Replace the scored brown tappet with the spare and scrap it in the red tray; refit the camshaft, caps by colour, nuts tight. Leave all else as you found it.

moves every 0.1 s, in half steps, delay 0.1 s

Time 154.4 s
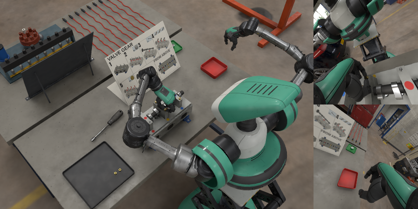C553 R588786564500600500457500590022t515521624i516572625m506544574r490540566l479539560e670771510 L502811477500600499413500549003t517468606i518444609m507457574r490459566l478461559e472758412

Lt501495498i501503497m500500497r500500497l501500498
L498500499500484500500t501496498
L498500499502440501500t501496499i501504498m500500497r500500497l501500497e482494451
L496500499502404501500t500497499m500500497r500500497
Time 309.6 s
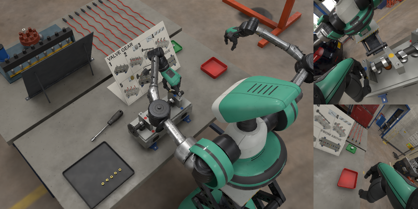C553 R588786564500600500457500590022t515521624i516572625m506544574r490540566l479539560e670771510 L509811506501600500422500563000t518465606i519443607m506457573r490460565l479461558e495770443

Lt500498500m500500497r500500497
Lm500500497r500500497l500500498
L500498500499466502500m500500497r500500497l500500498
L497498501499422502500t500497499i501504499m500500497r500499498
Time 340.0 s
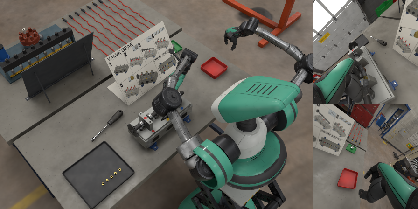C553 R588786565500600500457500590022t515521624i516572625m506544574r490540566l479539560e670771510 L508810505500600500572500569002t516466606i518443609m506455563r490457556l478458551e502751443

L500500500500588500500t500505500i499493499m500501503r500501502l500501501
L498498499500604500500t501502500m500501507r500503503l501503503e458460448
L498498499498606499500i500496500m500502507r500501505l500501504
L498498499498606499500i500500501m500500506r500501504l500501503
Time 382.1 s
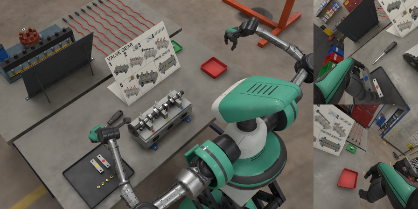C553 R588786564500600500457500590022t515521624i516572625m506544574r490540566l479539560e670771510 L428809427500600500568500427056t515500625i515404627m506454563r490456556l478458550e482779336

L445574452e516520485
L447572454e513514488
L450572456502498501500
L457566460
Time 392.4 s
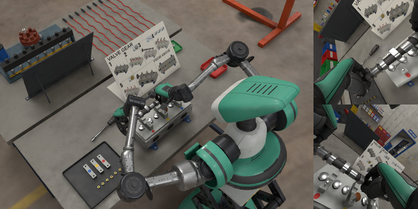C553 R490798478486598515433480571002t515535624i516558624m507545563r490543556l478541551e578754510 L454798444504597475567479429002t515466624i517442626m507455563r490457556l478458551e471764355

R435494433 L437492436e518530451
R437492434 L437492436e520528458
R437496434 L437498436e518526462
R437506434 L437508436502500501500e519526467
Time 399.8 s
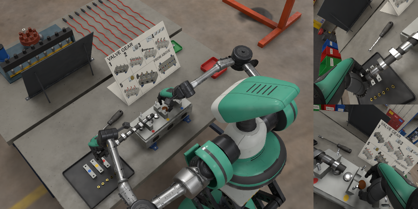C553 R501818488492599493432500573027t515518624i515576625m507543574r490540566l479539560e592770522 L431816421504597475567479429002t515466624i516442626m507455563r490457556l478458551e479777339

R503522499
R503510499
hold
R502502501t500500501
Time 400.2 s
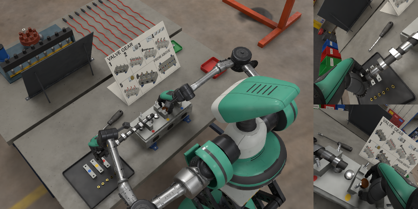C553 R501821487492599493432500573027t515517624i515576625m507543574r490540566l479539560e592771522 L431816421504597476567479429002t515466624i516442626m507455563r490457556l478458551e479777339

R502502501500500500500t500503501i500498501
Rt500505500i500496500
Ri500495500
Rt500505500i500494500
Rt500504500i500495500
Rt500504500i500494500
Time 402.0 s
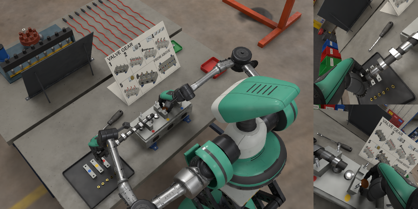C553 R501821488491599493432499573012t515527624i516566625m507543568r491540560l479540555e592771522 L431816421504597476567479429002t515466624i516442626m507455563r490457556l478458551e479777339

R503498499m500500497r500501497l500501498
R503492499
R503484499500500500500m500500497r499501498l500501498
R503478499
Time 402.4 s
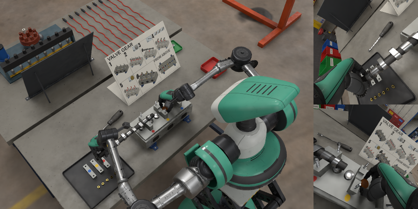C553 R501820488492599493432500573012t515527624i516566625m507543565r490541557l479541552e592771522 L431816422504597475567479429002t515466624i516442626m507455563r490457556l478458551e479777339

R503472499
R503466499t502515496m500501499r500501499l500501499
R503460499
R502456501
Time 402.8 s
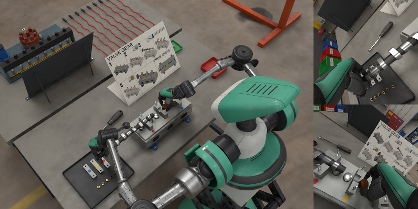C553 R501814487492599493432499573013t515527624i516566625m507544563r490542556l478541551e592769522 L431816421504597476567479429002t515466624i516442626m507455563r490457556l478458551e479777339

R503442503
R509428510
R529428532500502500500
R545438555
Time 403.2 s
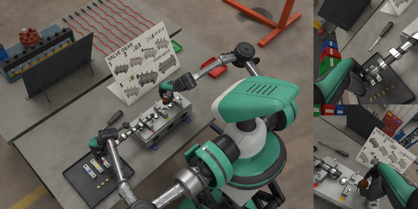C553 R503799490492599493433499574013t515527624i516566625m507544563r490542556l478542551e596762523 L431816421504597476567479429002t516466624i516442626m507455563r490457556l478458551e479777339

R558460573
R566482580
R569494584501502498500
R569498584
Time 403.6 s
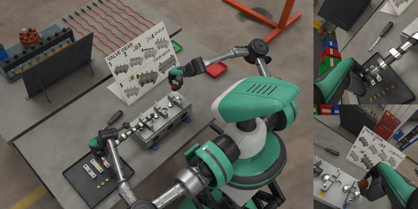C553 R517794507492599493433499574013t515527624i516566625m507544563r490542556l478542551e614763527 L431816421504597476567479429002t515466624i516442626m507455563r490457556l478458551e479777339

R567498583
R567498583500502500500
R569498584
R569498584
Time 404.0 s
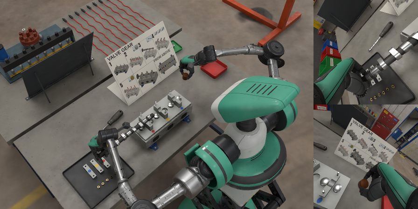C553 R531794525492599493434500575013t515527624i516566625m507544563r490542556l478542551e633767527 L431816421504597476567479429002t515466624i516442626m507455563r490457556l478458551e479777339

R568498585500502500500
R567500585
R567506583501502498500
R567512583
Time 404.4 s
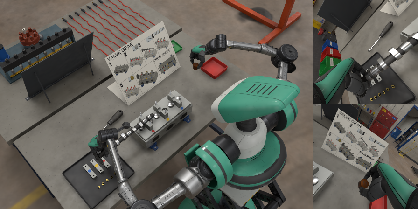C553 R546795543492599493435500576013t515527624i516566625m507544563r490542556l478542551e648771523 L431816421504597476567479429002t515466624i516442626m507455563r490457556l478458551e479777339

R566524580500502500500
R565536578
R562548574500502500500
R557556570
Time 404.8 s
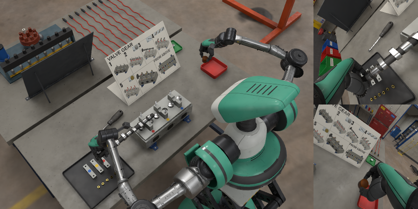C553 R558801558492599493435500576013t515527624i516566625m507544563r490542556l478542551e656773520 L431816421504597476567479429002t515466624i516442626m507455563r490457556l478458551e479777339

R554562567
R553566565
R552566560
R547564556
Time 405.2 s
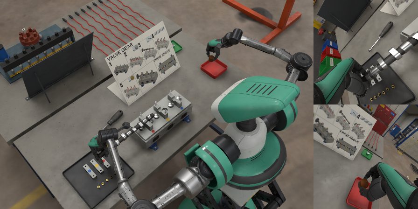C553 R571816574492599493436500576013t515527624i516566625m507544563r490542556l478542551e663777516 L431816421504597476567479429002t515466624i516442626m507455563r490457556l478458551e479777339

R540558547
R529554536
R519550522
R509542510
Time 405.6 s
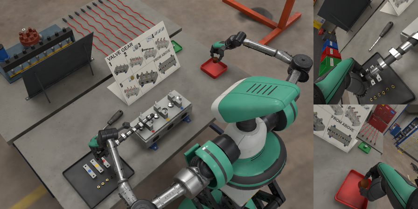C553 R577828582493599493436500576013t515527624i516566625m507544563r490542556l478542551e664779515 L431816421504597476567479429002t515466624i516442626m507455563r490457556l478458551e479777339

R506526502
R503512499
hold
hold
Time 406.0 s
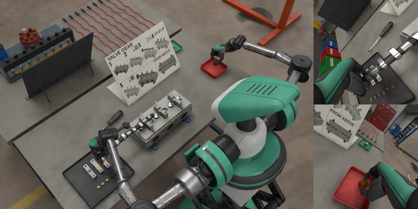C553 R577832582492600494436500577013t515527624i516566625m507544563r490542556l478542551e664779515 L431816421504597476567479429002t515466624i516442626m507455563r490457556l478458551e479777339

hold
R500516500
R499532502e494500504
R499538502e494498504
R500532500
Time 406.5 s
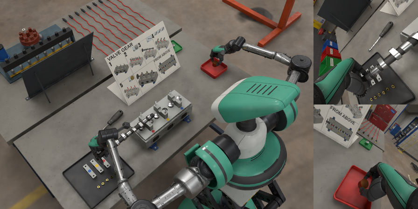C553 R577836582493600493436500577013t515527624i516566625m507544563r490542556l478542551e663779515 L431816421504597476567479429002t515466624i516442626m507455563r490457556l478458551e479777339

R503528499
R503518499
R503508499
R503508499t503515496m500501500r500501500
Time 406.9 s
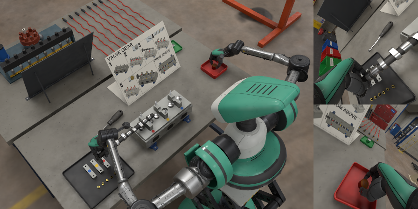C553 R577841582492599494436500577013t515527624i516566625m507544563r490542556l478542551e663780516 L431816421504597476567479429002t515466624i516442626m507455563r490457556l478458551e479777339

hold
hold
Rt502511497i501488497
R504508500498502499500t500504499i500496499
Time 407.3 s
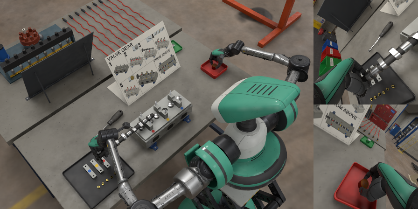C553 R577841582492600494436499577013t516527624i516566625m507545563r490543556l478542551e663780516 L431816421504597476567479429002t516466624i516442626m507455563r490457556l478458551e479777339

Rt500499500i500501500
Rt500499500
R502502501500500500500t500498500i501501500
Rt500498500i501502500
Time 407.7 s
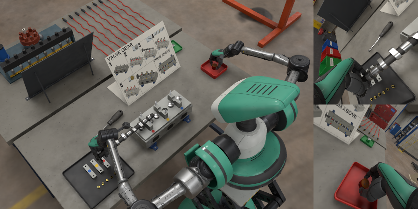C553 R577843582492599493436500577016t516525624i515568625m507545563r490543556l478542551e662780516 L431816421504597475567479429002t515466624i516442626m507455563r490457556l478458551e479777339

Rt500494500i500506500m500499502r500499501l500499501
Rt499493500i499507500m500499505r500500503
Ri499506500m500500506r500499504l501498505
R503500499m500500506r500498507l501499504
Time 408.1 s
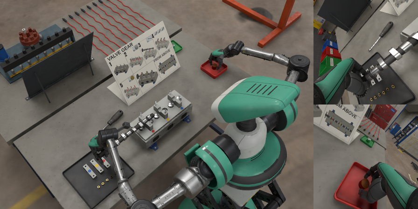C553 R577842582492599493436500577025t516519624i515574625m507544566r490542558l478541552e662780516 L431816421504597476567479429002t515466624i516442626m507455563r490457556l478458551e479777339

R503496499m499500505
R503480499m499499504r500499505l501499503
R502460501m500499503r500500502
R499440502500502500500r500500502l500499502
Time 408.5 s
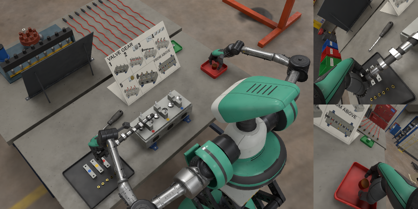C553 R577840582492599494436500577028t515517624i515576625m506544573r490540565l479539557e663779515 L431816421504597475567479429002t515466624i516442626m507455563r490457556l478458551e479777339

R490430505500504500500l500500502
R466438517500508500500
R442456530500508500500
R426476538500508500500
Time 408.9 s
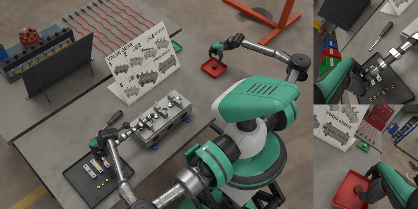C553 R572827585492599494440500580027t515517624i515576625m506543574r490540566l479539559e657778519 L431816421504597476567480429002t515466624i516442626m507455563r490457556l478458551e479777339

R420492543500510500500
R421498541500510500500
R429500535502510501500
R439502531502510501500
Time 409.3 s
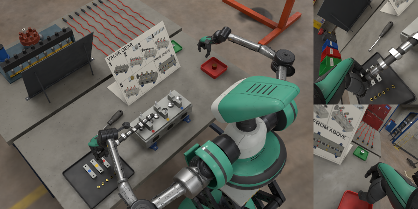C553 R555825594492599493445501583027t515517624i515576625m506543574r490540566l479539559e639779526 L431816422504597475567479429002t515466624i516442626m507455563r490457556l478458551e479777339

R449504528502510501500
R462508522502510501500
R473514515502510501500
R486512508
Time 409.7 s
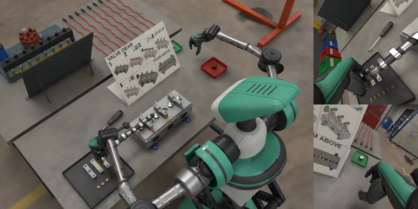C553 R545826599491599494451501587027t515517624i515576625m506543574r490540566l479539559e628780528 L431816421504597475567479429002t515466624i516442626m507455563r490457556l478458551e479777339

R497508503
hold
hold
hold
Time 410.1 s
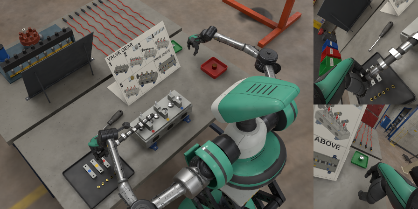C553 R544828600491599495453500588027t515517624i515576625m506543574r490540566l479539559e627780528 L431816421504597476567479429002t515466624i516442626m507455563r490457556l478458551e479777339

hold
R504500500 L500492504500500500500 B500500501
R508500501 L500492506 B500499503
R512498502500502500500 L499494508500502500500 B499498504
R515498501 L498494510 B499498506
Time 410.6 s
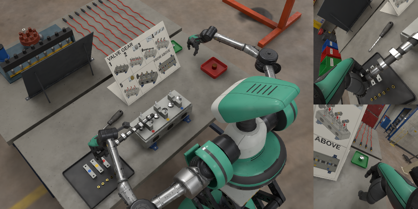C553 R544828600491599495452500588027t515517624i515576625m506543574r490540566l479539559e627780529 L431816422504597475567479429002t515466624i516442626m507455563r490457556l478458551e479776339

R519498501500504500500e513492499 L499492515500502500500 B499498507
R518498503500504500500 L498492516500502500500 B499497508
R520498503500504500500 L496494518500504500500 B499496510
R525502503500504500500 L496492522502504501500 B499496512
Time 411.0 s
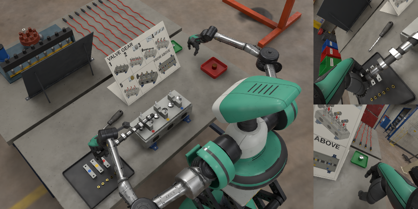C553 R544828600491599495453500588027t515517624i515576625m506543574r490540566l479539559e628779530 L431816421504597475567479429002t516466624i516442626m507455563r490457556l478458551e480774340

R528500504500506500500 L495492524502504501500 B499495512
R529498502500506500500 L495492526500504500500 B499495513
R531498503500506500500 L496492528500506500500 B499494515
R533500504500506500500 L494492532502506501500 B498494516
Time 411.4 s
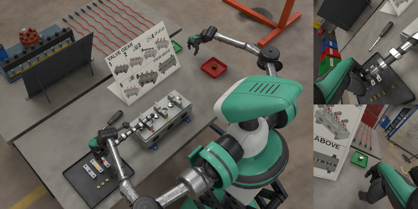C553 R544828600491599495453500588027t515517624i515576625m506543574r490540566l479539559e630779532 L431816422504597475567479429002t515466624i516442626m507455563r490457556l478458551e482772340

R537500505499506502500 L494494534502506501500 B498494517
R541498505499508502500 L494492534500506500500 B498493518
R541498505500508500500 L493492536500508500500 B498492520
R542500507500508500500 L492492540500508500500 B498493520
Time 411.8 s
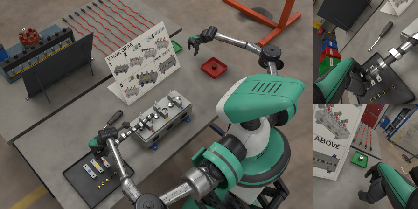C553 R544828600490599495453499588027t515517624i515576625m506543574r490540566l479539559e633779535 L431816422504597475567479429002t515466624i516442626m507455563r490457556l478458551e485769342

R543500505500508500500 L492492540502508501500 B498493521
R543498505500508500500 L489494541502508501500 B498492522
R545498504500508500500 L491494541500508500500 B498491523
R548498507498510499500 L490490543499508502500e485484535 B498491523
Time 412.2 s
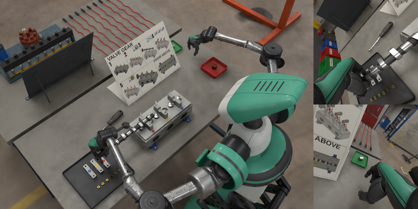C553 R544828600490599496453499588027t515517624i515576625m506543574r490540566l479539559e635779538 L431816422504597475567479428002t516466624i516442626m507455563r490457556l478458551e489767344

R548498507498510499500 L491490546501508503500e484482537 B498491523
R549498506500510500500 L491492546502508501500e484484537 B497491524
R551498506500510500500 L489494545502510501500e484488537 B497491524
R551498506500510500500 L491492546500510500500 B498491525
